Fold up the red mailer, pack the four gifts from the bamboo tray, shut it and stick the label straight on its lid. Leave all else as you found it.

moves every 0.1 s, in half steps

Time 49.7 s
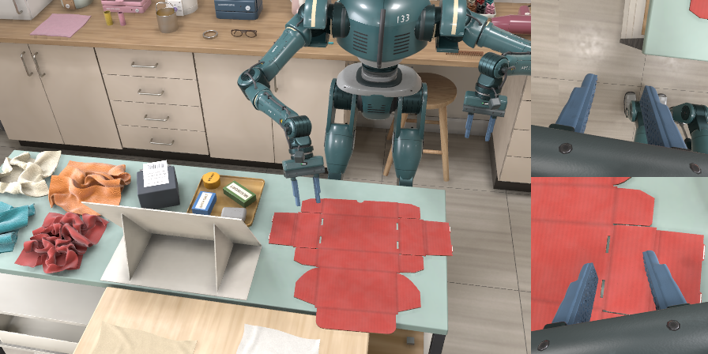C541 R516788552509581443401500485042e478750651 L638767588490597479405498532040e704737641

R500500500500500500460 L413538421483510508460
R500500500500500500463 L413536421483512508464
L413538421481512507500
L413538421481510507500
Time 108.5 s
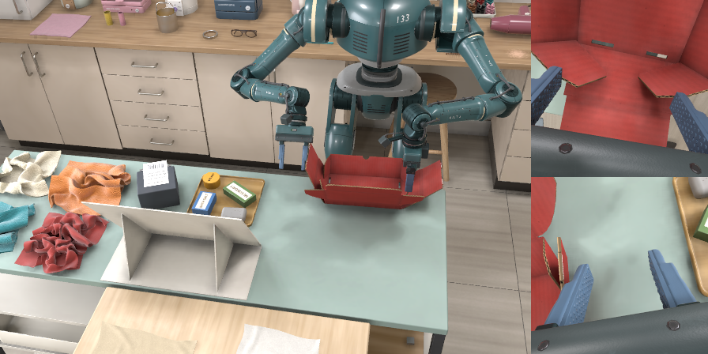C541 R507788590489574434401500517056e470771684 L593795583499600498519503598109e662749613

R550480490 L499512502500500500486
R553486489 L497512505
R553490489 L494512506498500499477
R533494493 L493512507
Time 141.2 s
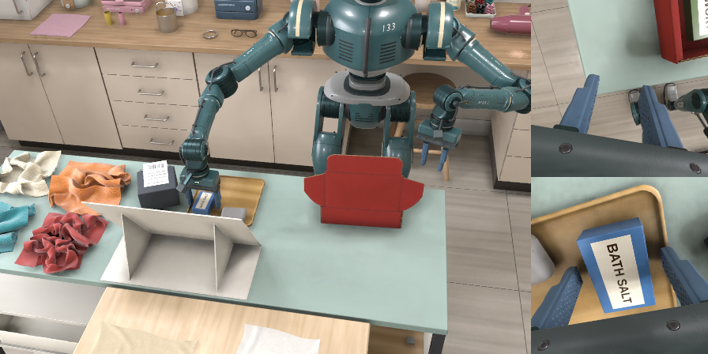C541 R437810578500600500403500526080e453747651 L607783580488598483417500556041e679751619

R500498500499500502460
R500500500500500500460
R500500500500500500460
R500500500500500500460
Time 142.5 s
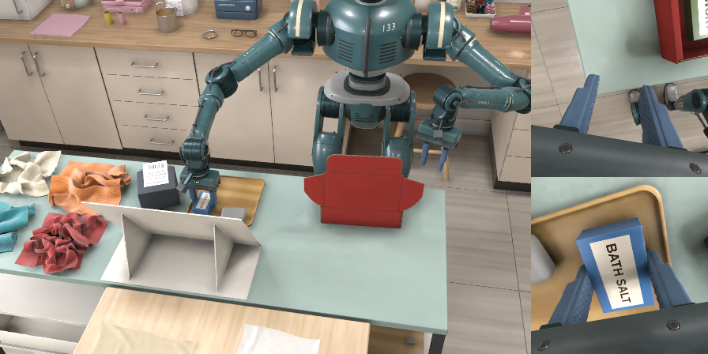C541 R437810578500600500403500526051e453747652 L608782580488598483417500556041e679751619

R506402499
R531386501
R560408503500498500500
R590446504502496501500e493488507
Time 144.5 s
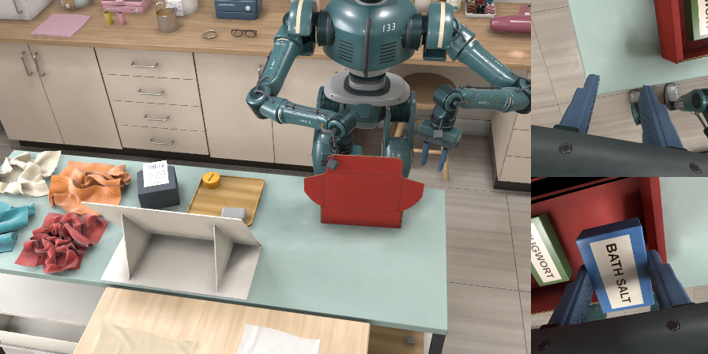C541 R543792573499600501401499515051e488749624 L608783580488598483417500556041e679751619

R524600489
R502584497
R498550499
R500528500
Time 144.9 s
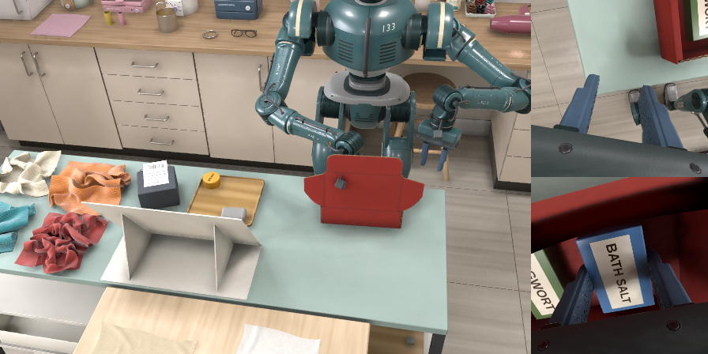C541 R546807572500600500401500515051e493756625 L607782580488598483417500556041e679751619

R499524502500500500516
R497514501
R499506502
hold
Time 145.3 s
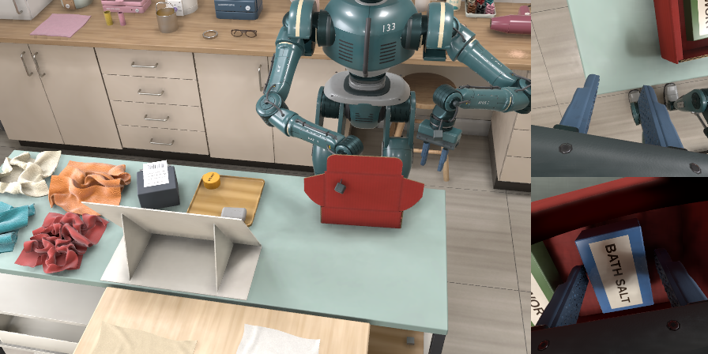C541 R546811572500600500401500515067e493757625 L607782580488598483417500556041e679751619

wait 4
R498500499
hold
hold
hold
R499448504e488474492
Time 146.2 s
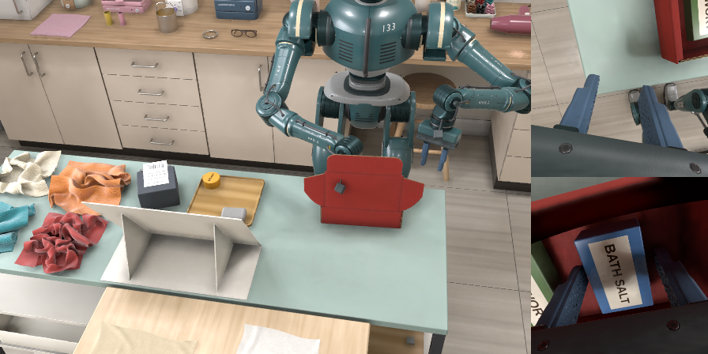C541 R546811572500600500401500515067e493757625 L608783580488598483417500556041e679751619

R495400508500500500515e479456488
R470390514e459454497
R437414523
R404446530
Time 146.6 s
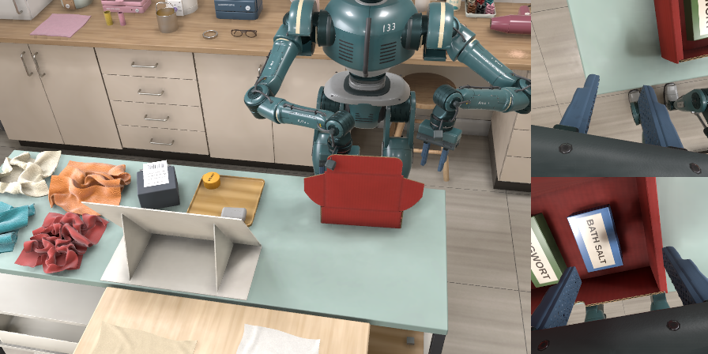C541 R537790576500600500401500515082e484749625 L608783580488598483417500556041e679751619

R386476535
R379492535
R379496538
R379498538
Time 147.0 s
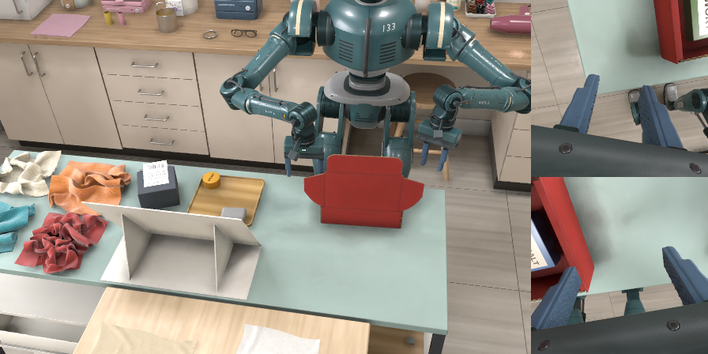C541 R512788583500600500401500515082e466748637 L608783580488598483417500556041e679751619

R379500538
R381502539e434482579
R381502539e440476580
R380502541
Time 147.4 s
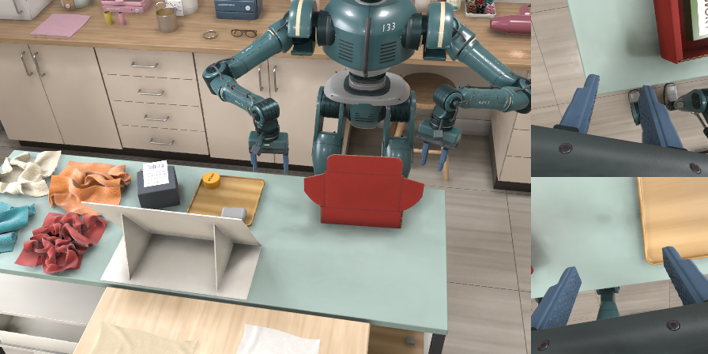C541 R486788591500600500401500515082e451744654 L607782580488598483417500556041e679751619

R380502541
R381502539
R381504539
R381502539
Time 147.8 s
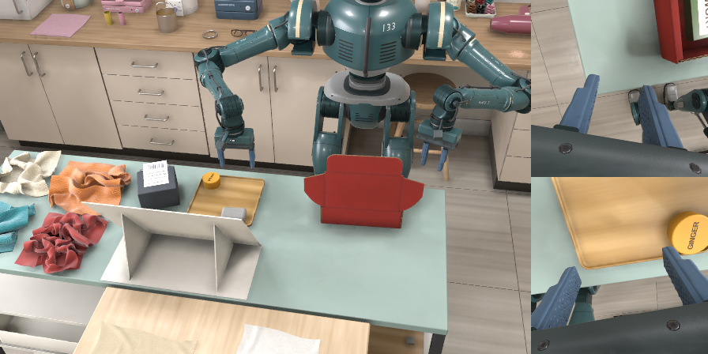C541 R461789599500600500401500515082e443740670 L608783580488598483417500556041e679751619

R383506540
R399528534
R420548527
R455540514
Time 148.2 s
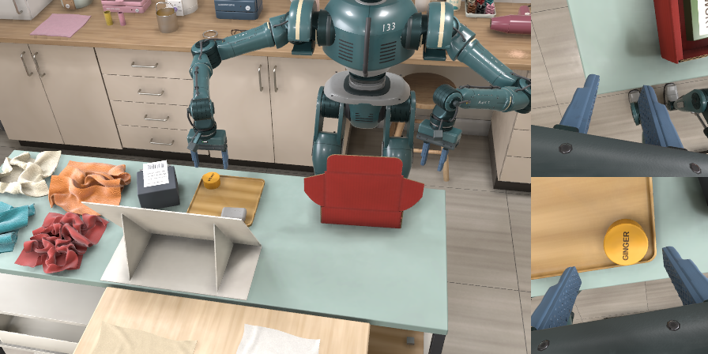C541 R441795605500600500401500515082e440737680 L607783580488598483417500556041e679751619

R485516505
hold
hold
hold
hold
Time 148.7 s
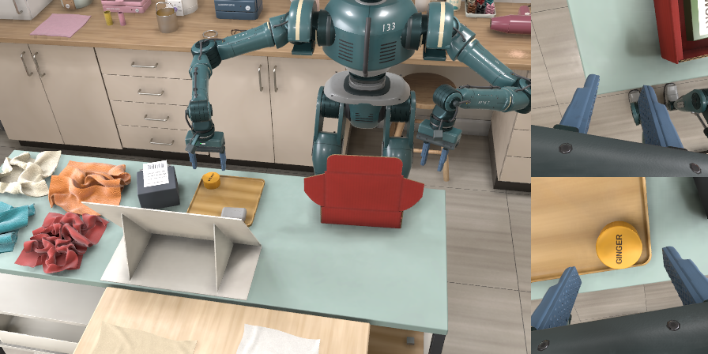C541 R440796605500600500401500515082e440738681 L607783580488598483417500556041e679751619

R500532500
R501562498
R502562501
R502540501
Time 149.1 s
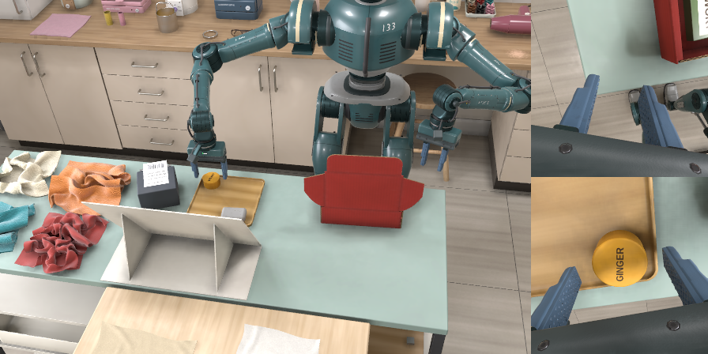C541 R440806605500600500401500515082e441740680 L607783580488598483417500556041e679751619

R502528501
R500526500
R500516500
R500506500
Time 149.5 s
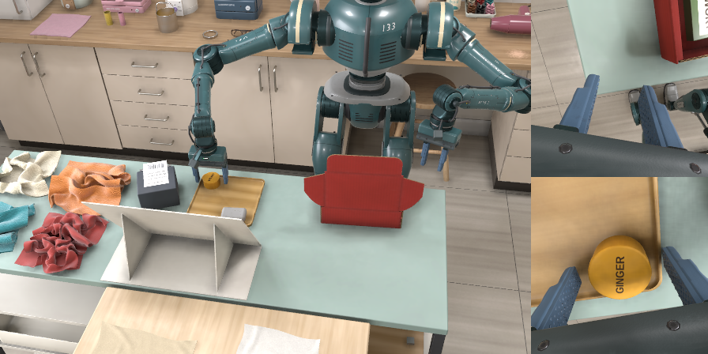C541 R441810605500600500401500515082e441742679 L607782580488598483417500556041e679751619

hold
R500500500500500500460
R500500500500500500460
R500498500500500500460
R500498500500500500460
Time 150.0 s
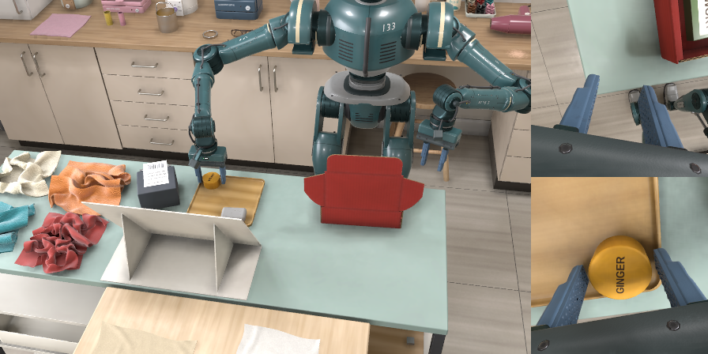C541 R441810605500600500401500515062e441742679 L607783580488598483417500556041e679751619

R500500500500500500460
R500500500500500500460
R500500500500500500490
R500500500500500500490
R500500500500500500490
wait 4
R501450498e494480501
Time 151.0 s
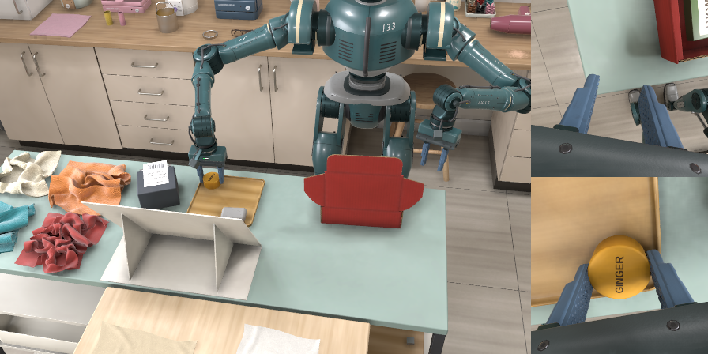C541 R441810605500600500401500515054e441742679 L608783580488598483417500556041e679751619

R505400496e491464506
R531386489
R563410481
R592450469
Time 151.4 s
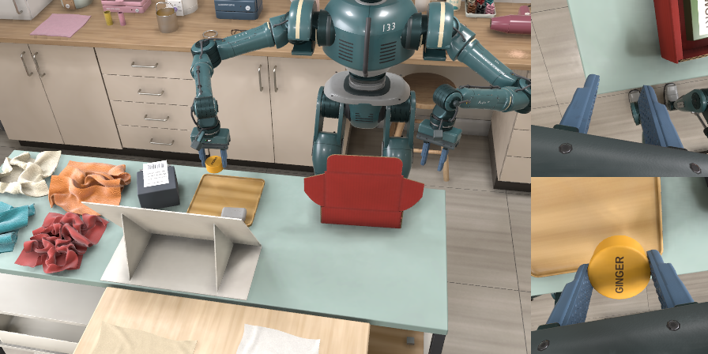C541 R447790603500600500401500515054e440737678 L608782580488598483417500556041e679751619

R609480462
R617498460
R620500459
R619500461
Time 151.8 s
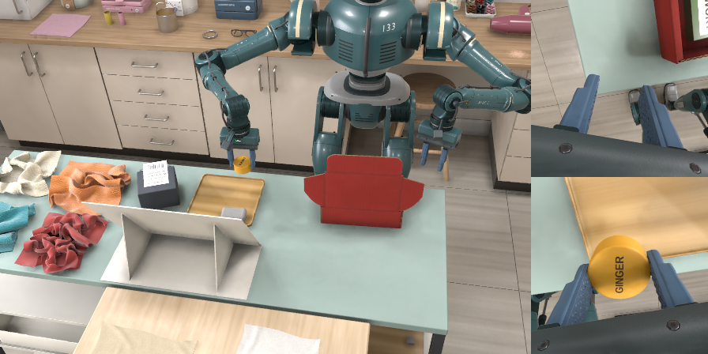C541 R471788595500600500401500515054e445742665 L607782580488598483417500556041e679751619

R620500459e539518423
R620500459e544514421
R619498461
R619498461
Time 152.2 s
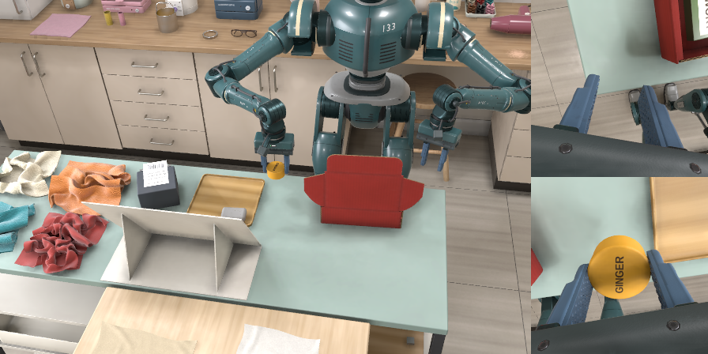C541 R497788587500600501401500515054e455745649 L608783580488598483417500556041e679751619

R619500461
R621500465
R620500466498500499500
R622498468
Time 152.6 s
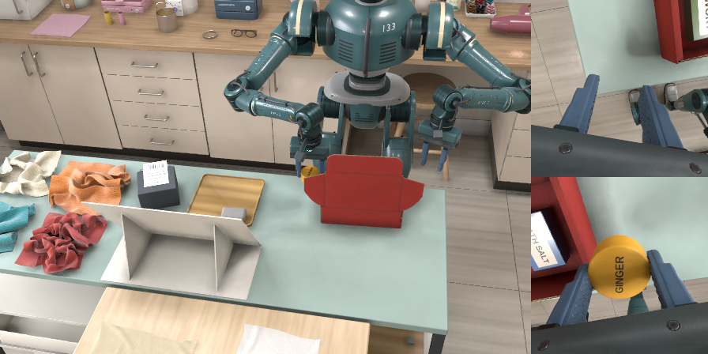C541 R519788581500600501401500515054e471748633 L607782580489598483417500556041e679751619

R622498468
R622500468e596490446
R621500469
R621502469
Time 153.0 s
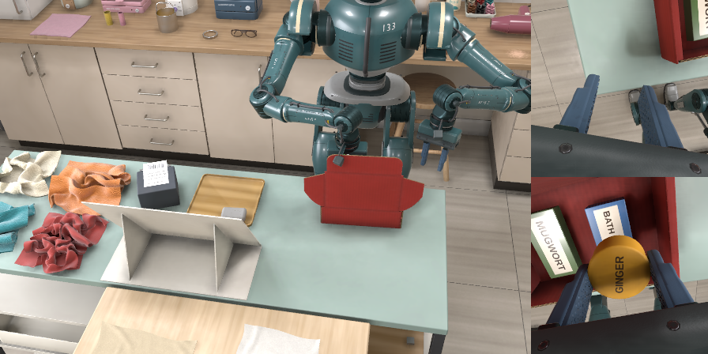C541 R548787574500600501401500515054e492747622 L607782580488598483417500556041e679751619

R616514469
R589546474
R555578481
R523572491
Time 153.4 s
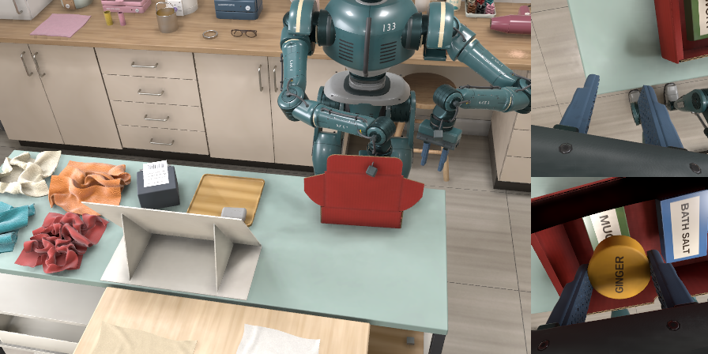C541 R567796569500600500401499515054e511748618 L608783580488598483417500556041e679751619

R507546497
R498528499
R497526501500500500516
R498516499
